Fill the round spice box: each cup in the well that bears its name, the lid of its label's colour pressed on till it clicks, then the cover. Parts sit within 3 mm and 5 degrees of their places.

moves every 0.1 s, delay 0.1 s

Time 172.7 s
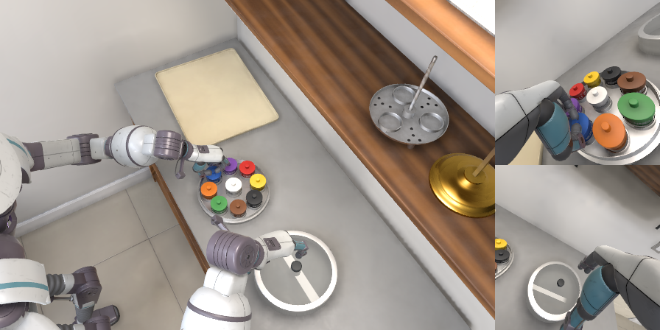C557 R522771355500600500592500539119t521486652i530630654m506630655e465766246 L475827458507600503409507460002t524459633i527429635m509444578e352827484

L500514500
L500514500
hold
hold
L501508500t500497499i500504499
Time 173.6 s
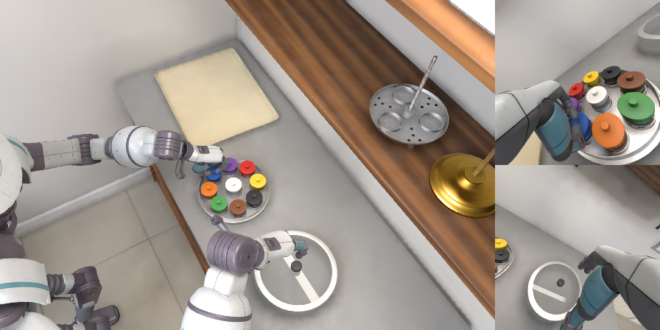C557 R522771355500600500592500539119t521486652i530630654m506630655e465767246 L475827458506600502409507460003t524460632i527428634m509444578e352827484

L500481500t500501500
L500474500t500505500i499494500m500501502
L500471500t500508502i498490500m500501507e515489507
L500474500t500506501
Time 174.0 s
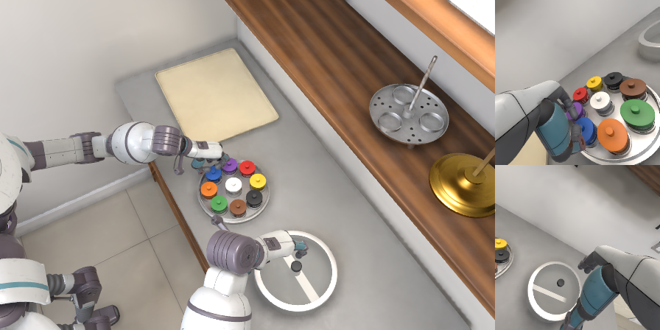C557 R522771355500600500592500539119t521486652i530630654m506630655e465766247 L475819458507600503409507460008t524463632i527424634m509444579e355825485

L500483500t500502501i499495501m500500507
L500492500m499500507
L500497500m499500507
Lm500501505
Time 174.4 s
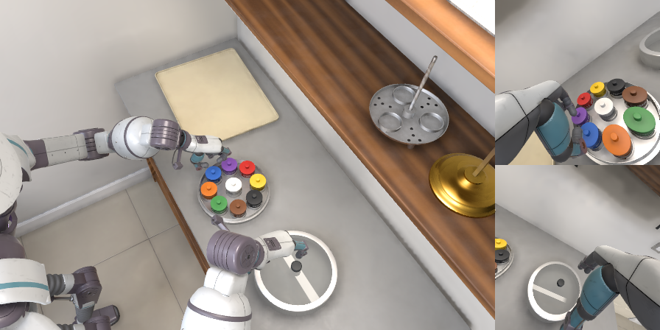C557 R522771355500600500592500539119t521486652i530630654m506630655e465766247 L475812458507600503409507460015t524467633i526417635m508445589e359822487

hold
Lm500500501
Lt500501501i500498502m500500501
Lt501508510i499489512m499498514
Lt501523519i501472519m498485539
Lt500536518i502462515m497450556
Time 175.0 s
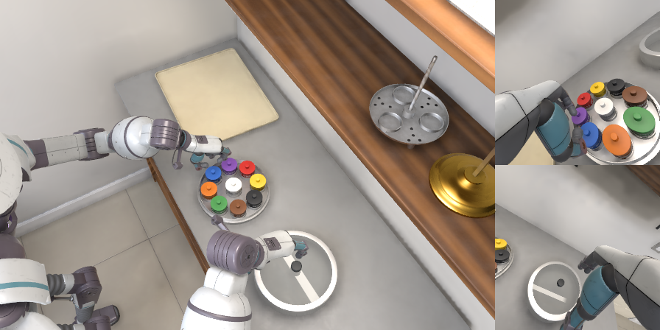C557 R522771355500600500592500539119t521486652i530630654m506630655e465766247 L475812458507600503409507460019t524469636i525413640m508446596e360822487

Lt499533510i505468505m498435546
Lt498523501i504485500m499447521
Lt498511498i503494498m500472502
Lt498506498m500485499
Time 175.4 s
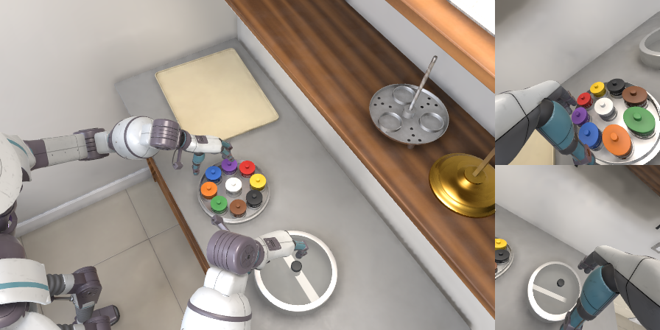C557 R522771355500600500592500539119t521486652i530630654m506630655e465766247 L475812458507600503409507460109t523508654i529373654m505385655e360822487

hold
hold
L501494498500504500500t499493501i500499499m500504500
L504488494501509500500t500489501i500502499m500508500
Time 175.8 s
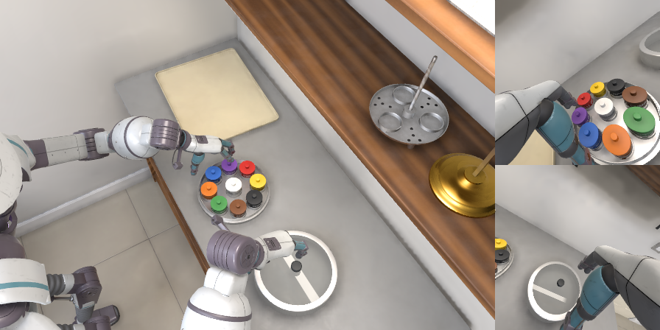C557 R522771355500600500592500539119t521486652i530630654m506630655e465766246 L475812458507600503409507460119t522513652i530376655m505370655e360822487

L512482485501514501500t500487501i500504499m500511500
L519481474500518501500t500489500i500507499m500511500
L525482465500520501500t500490500i500508499m500511500
L528485460500521501500t500490500i500509500m500511500
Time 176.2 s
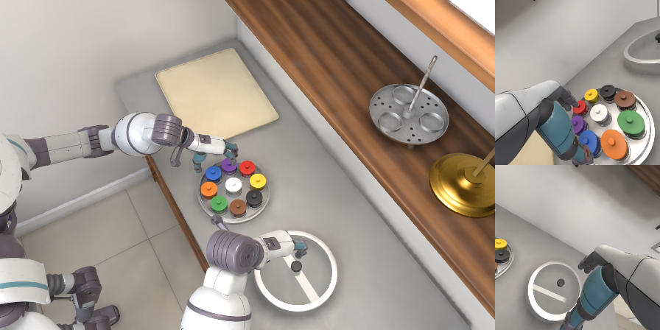C557 R522771355500600500592500539119t521486652i530630654m506630655e465766247 L479806453506600502403507477098t522499653i530381655m505382654e366819487

L530489458500521501500t500489500i500510500m500511500
L530491457500521501500t500488500i500511500m500511500
L530493457500520500500t500490500i500511500m500511500
L530494456500520500500t500497500i500510500m500505500
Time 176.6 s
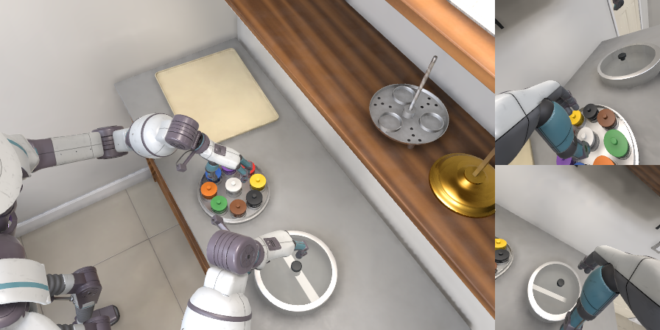C557 R522771355500600500592500539119t521486652i530630654m506630655e465766247 L491801436505600502400505506071t522486653i530394655m505395655e382814483

L531496456500521501500t500498500i500505500m500505500
L531496457499521501500t500503500i501500500m500501500
L531498457499520500500t500498500i500501500m500502500
L531499457499520500500t499500500m500501500
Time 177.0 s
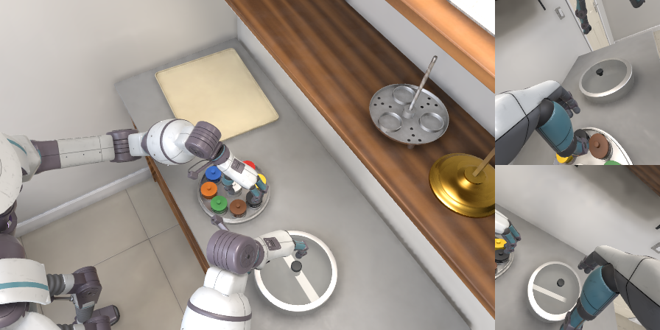C557 R522771355500600500592500539119t521486652i530630654m506630655e465766247 L504799419503600501406503534059t522482653i530402655m505403655e397809475

L531500456500521500500t500499500i500501500e533482477
L531500456500521501500t500495500i500504500m500503500e533472485
L531502456500520500500t500499500i500501500m500501500e533471483
L531503457500520500500t500497500i500502500m500501500
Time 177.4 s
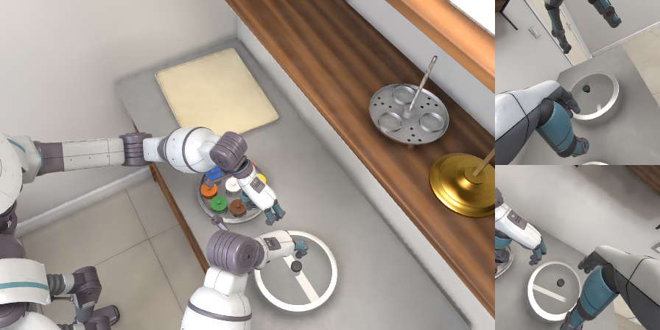C557 R522771355500600500592500539119t521486652i530630654m506630655e465766247 L516799402502600500420502559057t521481653i530404655m506404655e411801467

L530506456499520500500t500501500i500499500m500499500
L531507456499521501500
L530510457500521501500
L529512458500520500500e529471461
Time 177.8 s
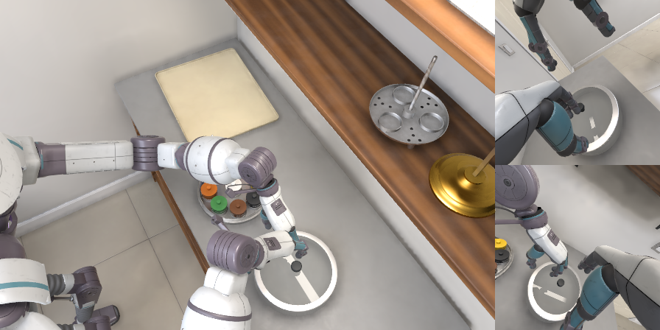C557 R522771355500600500592500539119t521486652i530630654m506630655e465767247 L529801385501600500440501580055t521480653i530405655m506404655e424791454

L525516463500518500500e524468471
L520518472500515500500e520468479
L512518484500510500500e512479488
L506514494500506499500e505489496
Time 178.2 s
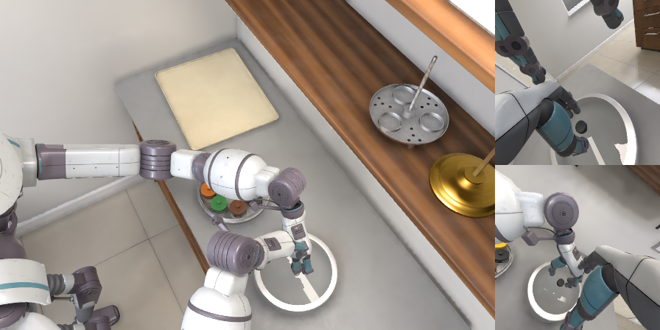C557 R522771355500600500592500539119t521486652i530630654m506630655e465767247 L539807370499600500462499593056t521480653i530404655m505404655e435779441

L501510499e501496502
L500506501e500497504
Le500498504
hold
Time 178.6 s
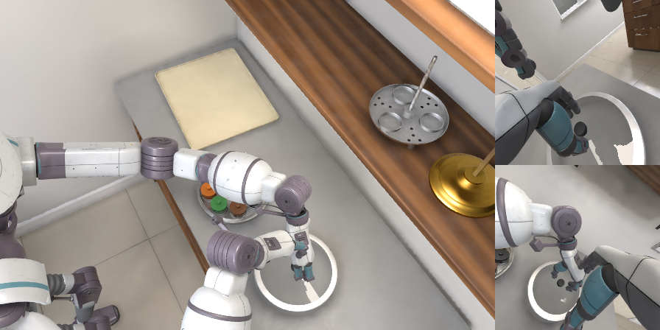C557 R522771355500600500592500539119t521486652i530630654m506630655e465766247 L541811368500600501467499595056t521480653i530404655m505404655e437775440

hold
hold
hold
L501508498t500496500i500504500m500504500e501498501
L501515497t500493500i500507500m500507500e501496502
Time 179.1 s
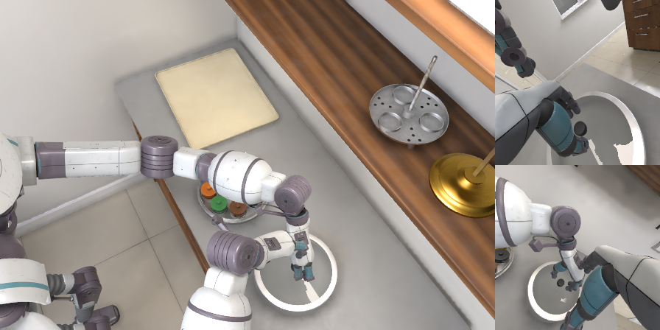C557 R522771355500600500592500539119t521486652i530630654m506630655e465766246 L541811368500600501467500594056t521480653i530404655m505404655e437775440

L501517498t500490500i500510500m500510500e501496503
L501513499t500489500i500511500m500511500e500497503
L500509500t500490500i500511500m500511500e501497503
Lt500490500i500511500m500511500e501495504
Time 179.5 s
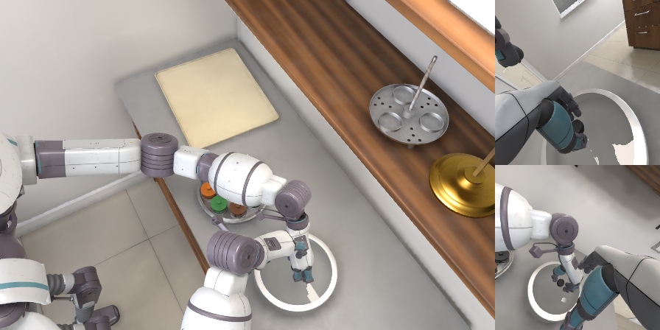C557 R522771355500600500592500539119t521486652i530630654m506630655e465766246 L542817367500600501467499594036t522471653i530414655m506414655e437773441

Lt500502500i500506500m500505500
Lt500497499i500502499m500502499
Lt501488496i500506497m501505497
Lt502478494i500510496m501507497
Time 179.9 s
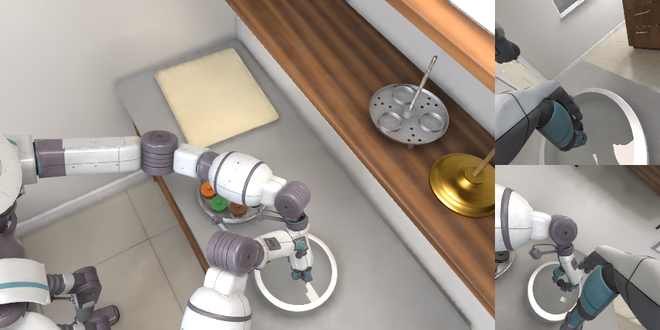C557 R522771355500600500592500539119t521486652i530630654m506630655e465766246 L542818367500600501467500594027t522469654i530423655m505420655e437772442

Lt502476493i500512496m501508497
Lt501484496i499508498m500506498
L500500500500501500500i499507498
hold
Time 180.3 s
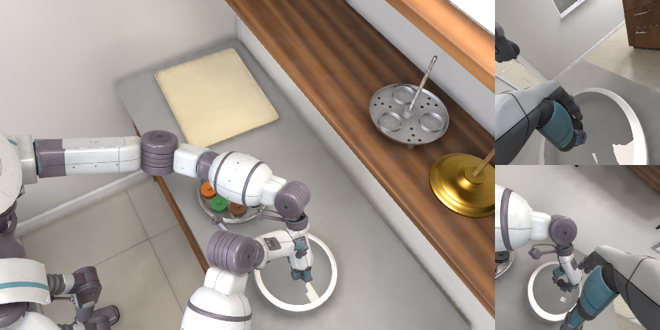C557 R522771355500600500592500539119t521486652i530630654m506630655e465766247 L541818367500600500467500594023t522466653i530424654m506420655e437772442

hold
L500493500e502491504
L500485500500499500500e503482509
L497472505500496500500m501507497e501480517
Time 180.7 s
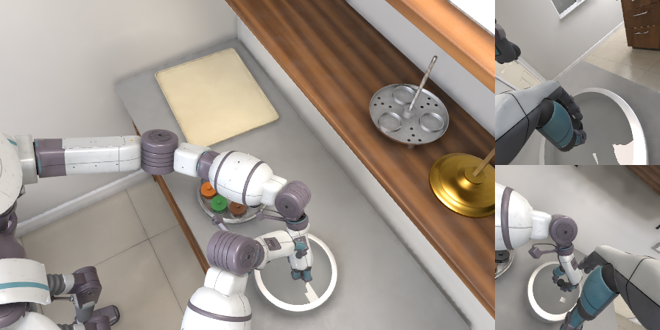C557 R522771355500600500592500539119t521486652i530630654m506630655e465767246 L542817368500600500468500595023t522466653i530424654m505420655e437771443

L491463512500492500500t501482495i500509497m501508496e495484528
L482461529500486500500t501480494i500510496m501509496e485489547
L474463543499482500500t501479494i499511496m501510496e476491562
L468470553499480500500e468498567
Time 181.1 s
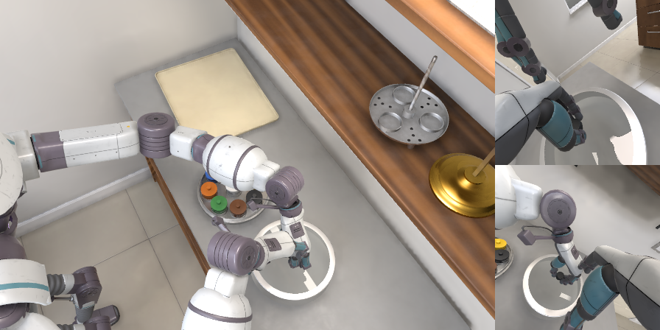C557 R522771355500600500592500539119t521486652i530630654m506630655e465767246 L537803375500600501455499589022t522465653i530425653m506420655e435765454

L466475555499480500500i499510497e465503562
L465479556500480501500e462502558
L466480556500480501500e460497555
L465484557500480501500e458494552
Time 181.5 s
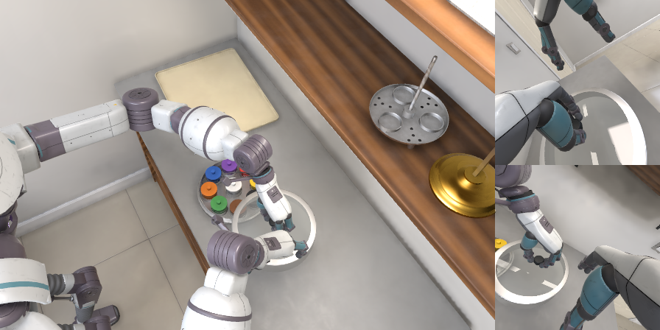C557 R522771355500600500592500539119t521486652i530630654m506630655e465767246 L523793397501600500432500573022t522465653i530425654m506420655e420765480

L465486558500480501500e455495549
L464489559500480501500e453496546
L464492559500480500500e451497542
L465497558500480500500e449497539
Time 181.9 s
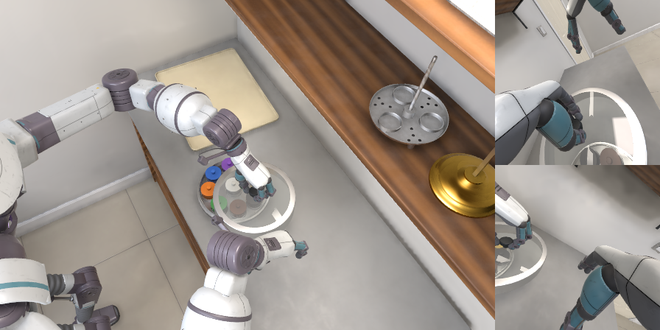C557 R522771355500600500592500539119t521486652i530630654m506630655e465767246 L508789419501600500414500551022t522465653i530425654m506420655e402763499

L466501556500481501500e450498534
L472509546500483501500e458501526
L480513534500485501500
L489515518501489501500
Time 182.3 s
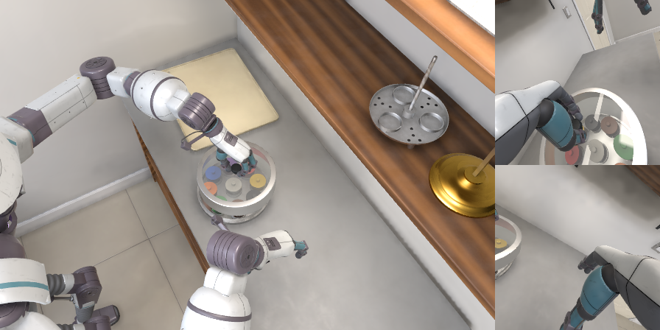C557 R522771355500600500592500539119t521486652i530630654m506630655e465767246 L495790440501600499404501528022t522465653i530425654m506420655e381763513

L496513508501493501500
L499509501
L500504500
L500501500
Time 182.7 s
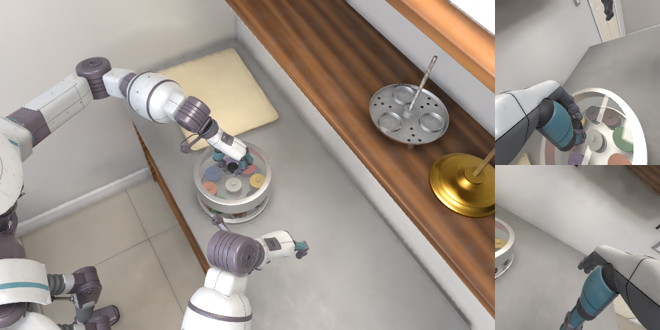C557 R522771355500600500592500539119t521486652i530630654m506630655e465767247 L493796443500600500402500519022t522465653i530425654m506420655e377765515

hold
hold
hold
L500506499501500500500
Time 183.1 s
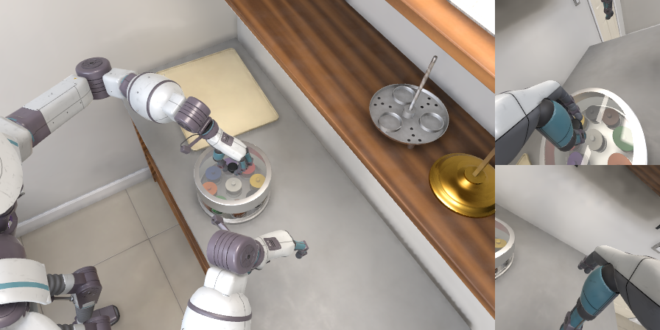C557 R522771355500600500592500539119t521486652i530630654m506630655e465767247 L493796443500600500402500519022t522465653i530425654m506420655e377765515

L500515500502500500500
L499525500
L499529500
L499528500e495510499
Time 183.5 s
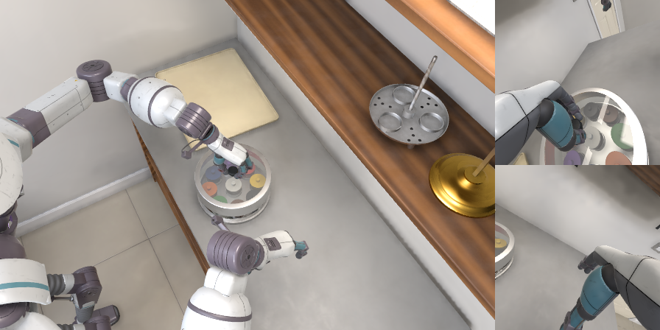C557 R522771355500600500592500539119t521486652i530630654m506630655e465767247 L493803443500600502402499519022t522465653i530425654m506420655e376768514

L500522500
L500514500
L499512499
L500509499m501511495
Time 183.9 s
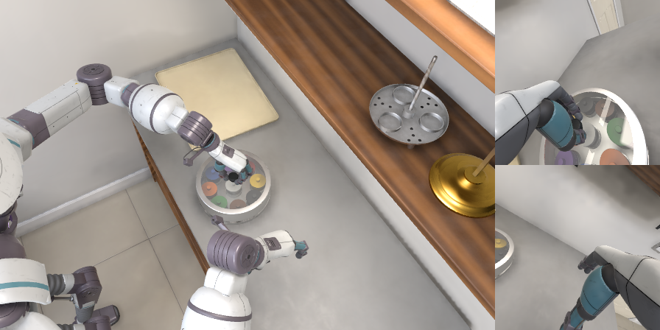C557 R522771355500600500592500539119t521486652i530630654m506630655e465767247 L493812443500600502402499519022t522465653i530425654m506420655e375772514

L500506500
L500503500
hold
hold
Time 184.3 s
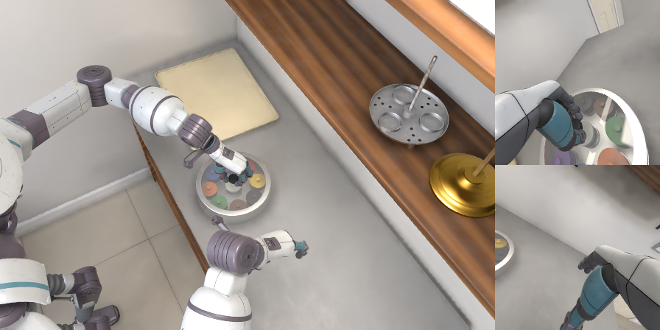C557 R522771355500600500592500539119t521486652i530630654m506630655e465767247 L493814443500600502402499519022t522465653i530425654m506420655e374773513

hold
L500502500
L500504500
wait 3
L500505500t500489498i500505499m500506498
Lt500499500i500500501m500500501
Lt500501500i500499500m500499500
hold
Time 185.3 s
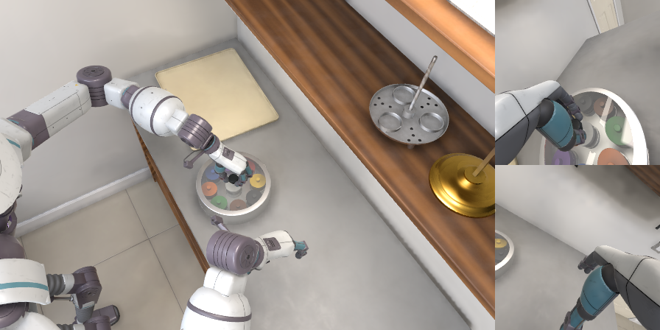C557 R522771355500600500592500539119t521486652i530630654m506630655e465767247 L493814443500600502402500519023t522466653i530425654m505419655e374773513

L500502501t500501499i500499499m500499499
L500497501i500499500
L499491500t500504500i500494500m500495500
L499484500t499509501i500486501m500491500
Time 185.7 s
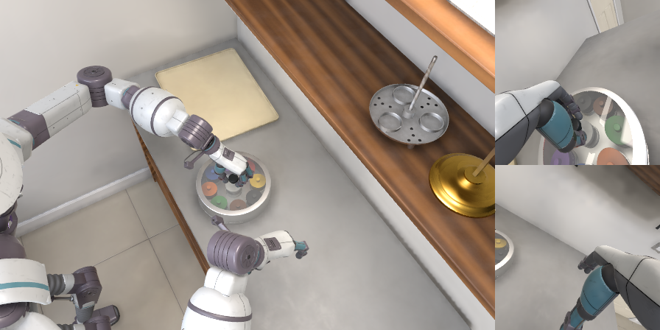C557 R522771355500600500592500539119t521486652i530630654m506630655e465767247 L493815443500600502402499519027t522468652i530423654m506417655e374773513

L498473499t499512501i499483501m500489500
L496464498t499512500i500486500m500489500e505482503
L490461494t500511500i500489500m500490500e502480505
L482464491t500509500i500491500m500491500
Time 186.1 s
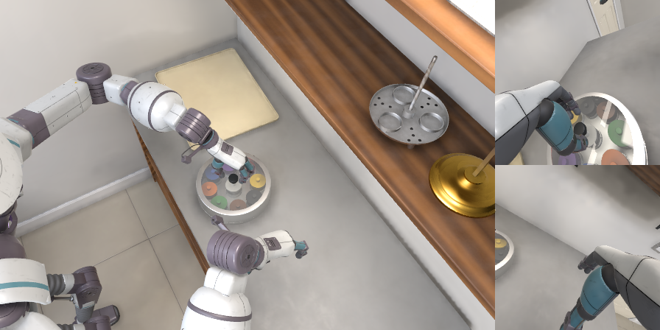C557 R522771355500600500592500539119t521486652i530630654m506630655e465767247 L492805443500600502402500519052t521479653i530406655m506406655e375769514

L475470487
L472474486
L470478485
L472481485
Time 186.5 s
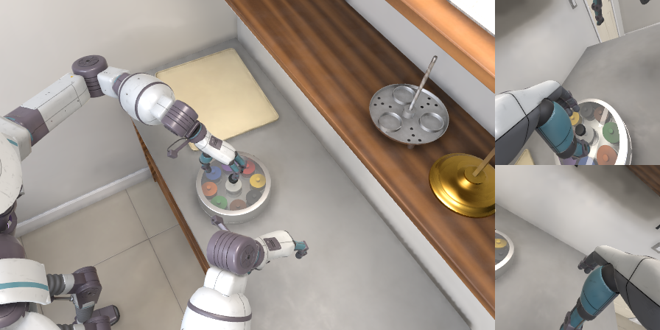C557 R522771355500600500592500539119t521486652i530630654m506630655e465766246 L483792438500600502402500519070t521487653i530397655m506397655e373764516

L478487488
L485491492e499492502
L492495496
L496497498
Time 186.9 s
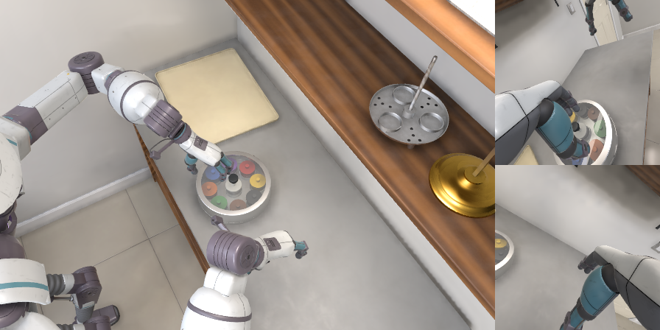C557 R522771355500600500592500539119t521486652i530630654m506630655e465767246 L474786433500600502402500519070t521488653i530397655m506397655e371761518

hold
hold
hold
hold
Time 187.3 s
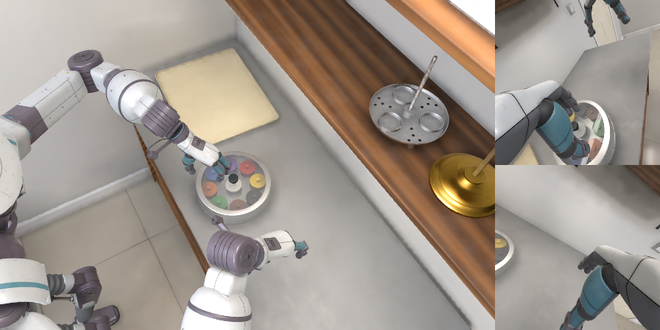C557 R522771355500600500592500539119t521486652i530630654m506630655e465767247 L473785432500600502402499519070t521488653i530397655m506397655e371760518

hold
hold
hold
hold
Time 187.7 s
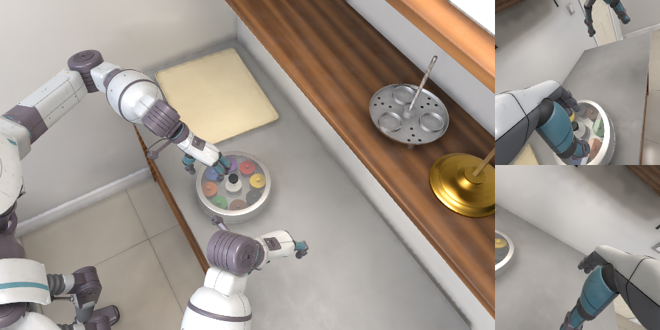C557 R522771355500600500592500539119t521486652i530630654m506630655e465767247 L473785432500600502402499519070t521488653i530397655m506397655e371760518

hold
hold
hold
hold
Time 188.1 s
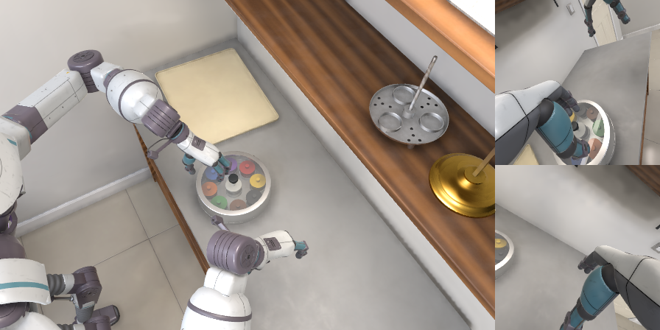C557 R522771355500600500592500539119t521486652i530630654m506630655e465767247 L473785432500600502402499519070t521488653i530397655m506397655e371760518

done
